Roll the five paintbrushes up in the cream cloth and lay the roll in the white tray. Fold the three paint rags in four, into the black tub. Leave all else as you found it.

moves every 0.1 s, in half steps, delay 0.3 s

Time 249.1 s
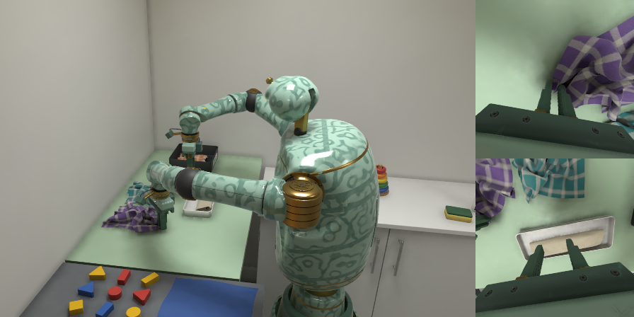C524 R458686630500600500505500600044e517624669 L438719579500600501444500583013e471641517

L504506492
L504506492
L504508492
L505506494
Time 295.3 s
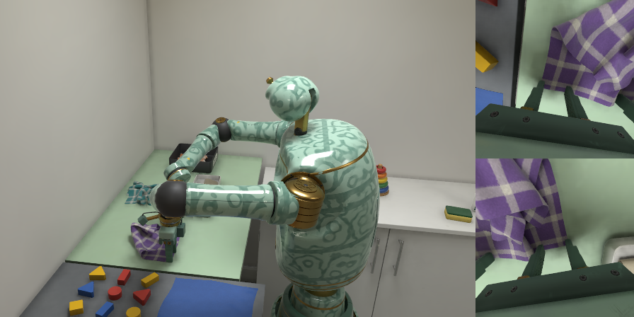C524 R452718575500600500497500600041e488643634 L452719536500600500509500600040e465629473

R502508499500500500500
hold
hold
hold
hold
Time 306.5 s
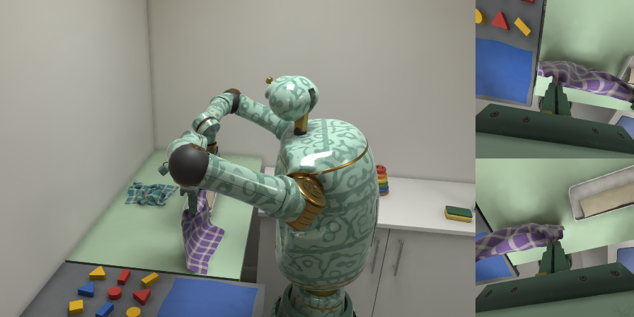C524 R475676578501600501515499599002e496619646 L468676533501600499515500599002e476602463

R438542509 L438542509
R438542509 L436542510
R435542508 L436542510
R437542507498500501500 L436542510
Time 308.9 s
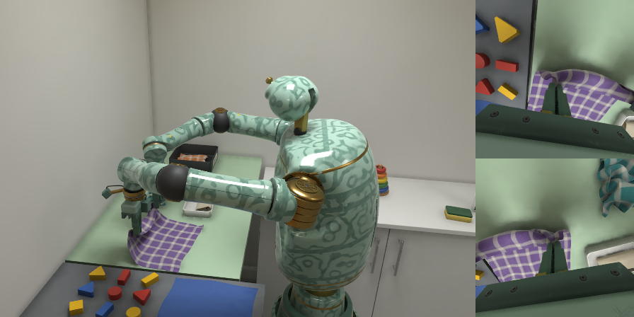C524 R433698583500600500517500599002e486633630 L426699538500600500517500599002e465622481

R563514480499504498500 L553516481
R562520483499504498500 L555520483499502498500
R560526483 L558526486499502498500
R558528486 L557528486
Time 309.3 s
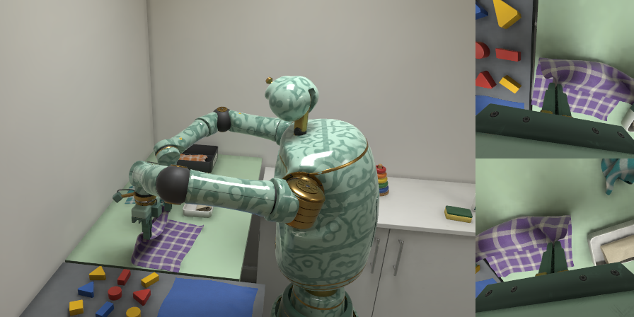C524 R444700579499600500521500598002e488633635 L435701535499600500521500598002e466620475

R551528488 L551528488
R545526490 L545524490
R537520492 L537520491
R532516494 L531516492
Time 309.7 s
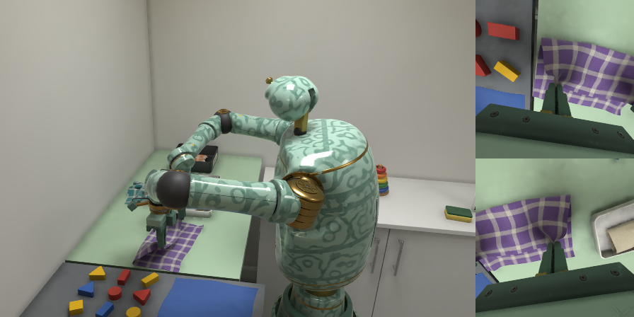C524 R458706575500600500522500597002e489637638 L448707532500600500522500598002e467621468

R523512495 L523512495
R517508495 L518510497
R510504497
hold
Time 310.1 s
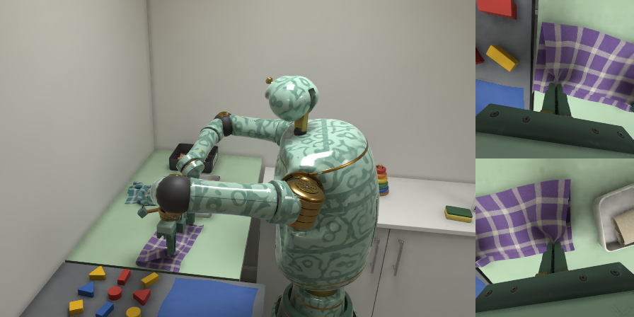C524 R464710574500600500522500597002e490639639 L454710530500600500522500598002e468622466

L502498499
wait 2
R508502500 L510502497
R518506497 L518506492503500501500
R525510494 L526510490
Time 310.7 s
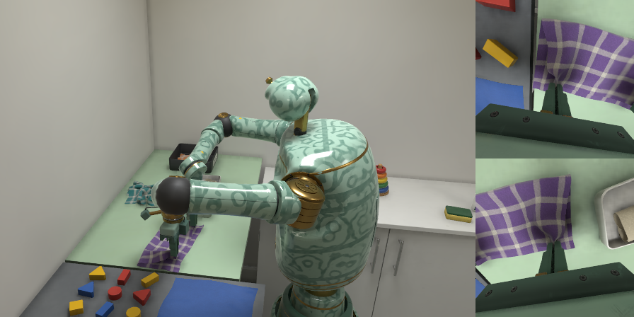C524 R466711574500600500522500597002e490640639 L455711530500600500522500598002e468623466

R529510493 L529510491
R529510493 L530510495
R525510494 L526510496
R517510495 L518512497
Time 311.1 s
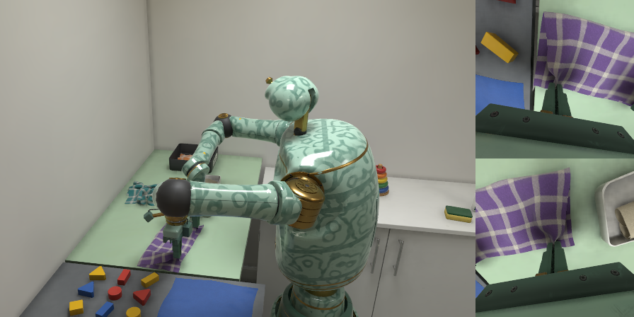C524 R469713573500600500522500597002e490642640 L459713528500600501522499598002e468624463

R510512497 L508512498
R501512497 L503512501
R499512496 L499512504
R497510497 L499510504
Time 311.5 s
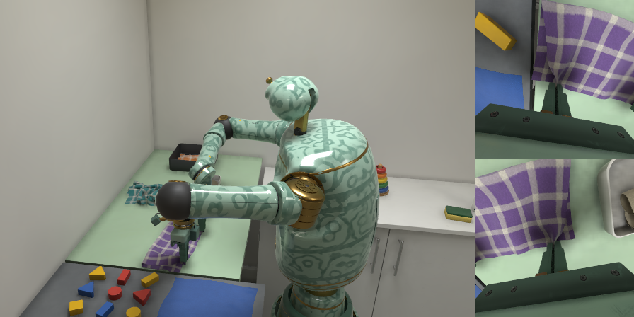C524 R473714572500600500522500597002e490643640 L464715527500600501522499598002e468625463

R497508499501500502510 L499508504500500500510
R501504502500500500507 L500504500500500500507
R501500504500500500505 L501502496500500500515
R502500508 L500500492
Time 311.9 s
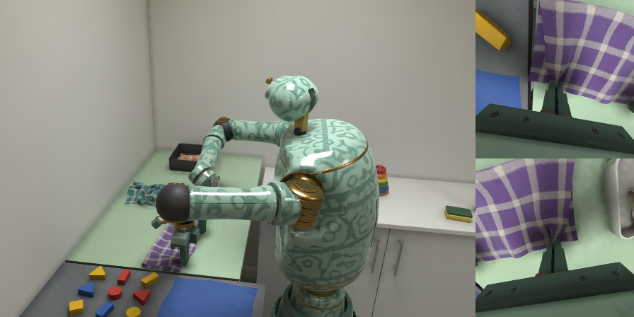C524 R473717571500600500522500597002e490645639 L464718528500600501522499598002e468626464

R503500510500500500514 L499500490500500500510
R504500513 L498500488
R504500513500500500510 L498500486500500500510
R504500513 L498500486
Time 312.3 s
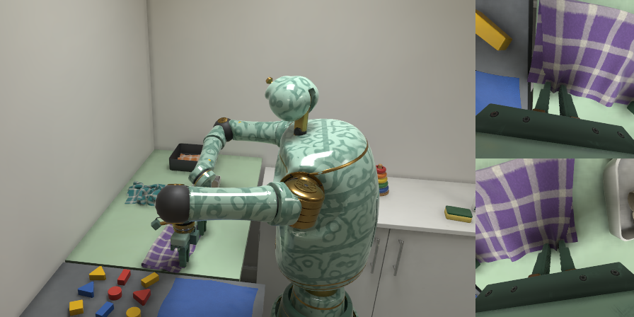C524 R473718572500600500522500597017e490645639 L463718527500600501522499598017e468627464

R504500513500500500509 L498500486498500501509
R504500513 L498498486
R504498511 L498498488
R502494508 L499494490
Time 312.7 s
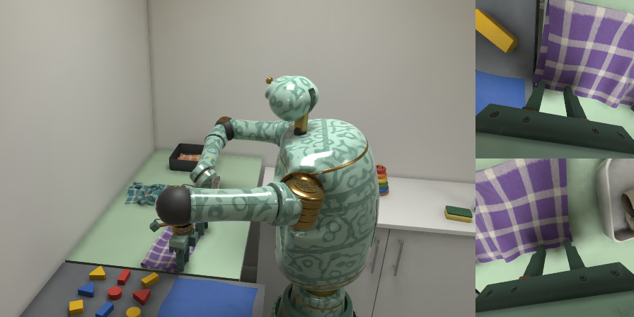C524 R474718574500600500522500597037e491645642 L463718525500600501522499598037e468627461

R502490506 L498490494
R501480504 L499480498
R501470502500500500503 L502470499
R500460500500500500503 L500460500
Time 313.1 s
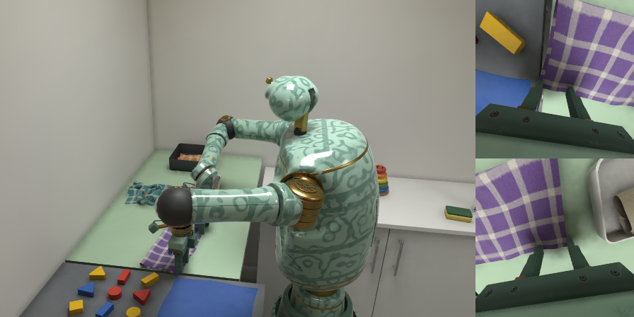C524 R474717577500600500522500598046e493644644 L462718522500600500522500598046e469626459

R497456499500500500503 L498456501e508468498
R498470501 L499472503
L501490502
hold
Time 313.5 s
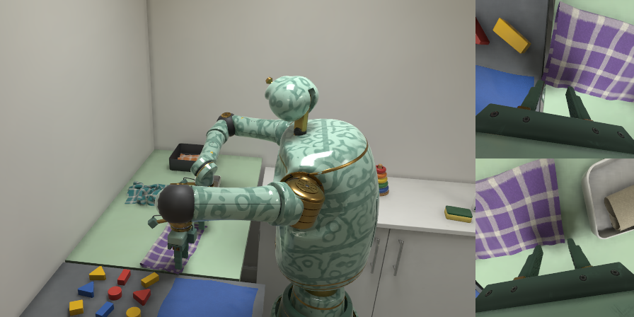C524 R474712577500600500522500597049e493641645 L462712522499600500522500598046e470623458

hold
hold
hold
R496498493 L500494494502502499500
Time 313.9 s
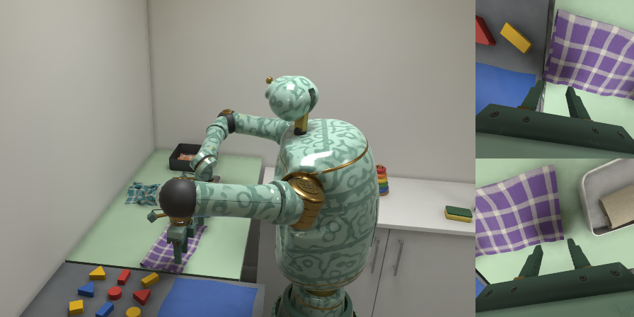C524 R474708577500600500522500597049e493639645 L462709522500600500522500598046e471620458

R489498485 L500490487502504499500
R482496476 L500484479500506500500
R476496470 L500482475500506500500
R469496462 L501476468500508500500
R465496454 L501472462500510500500
